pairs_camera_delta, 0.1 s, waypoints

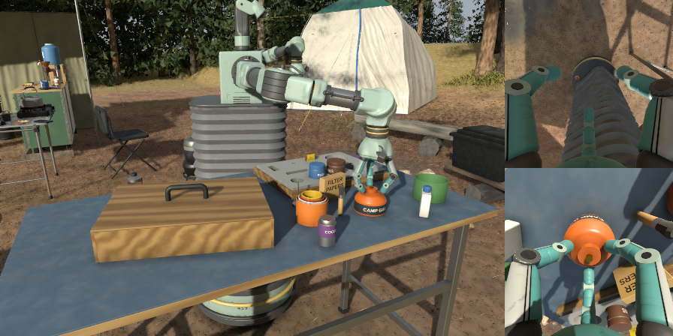R 349 54 1035, 2 95 32, -79 -18 59, 50, tips 0 -33 146, 29 17 147, -29 16 146. L 240 -421 1947, 2 95 32, 96 7 -27, 85, tips 0 51 147, 44 -26 146, -44 -25 147. Base. Camera 462, -2 -95 -32

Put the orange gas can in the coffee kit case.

R: position x=+0 y=+2 z=+0 rotation rx=+0.0 ry=+0.0 rz=-0.1 grip=-1 thumb thumb_x=+0 thumb_y=+0 thumb_z=-1 index index_x=+0 index_y=+0 index_z=+0 middle middle_x=+0 middle_y=+1 middle_z=+0 | L: position x=+0 y=+0 z=+0 rotation rx=+0.1 ry=-0.1 rz=+0.1 grip=+1 thumb thumb_x=+0 thumb_y=+0 thumb_z=+0 index index_x=+0 index_y=+0 index_z=+0 middle middle_x=+0 middle_y=+0 middle_z=+0 | base forward=+0 left=+0 turn_left=+0.1
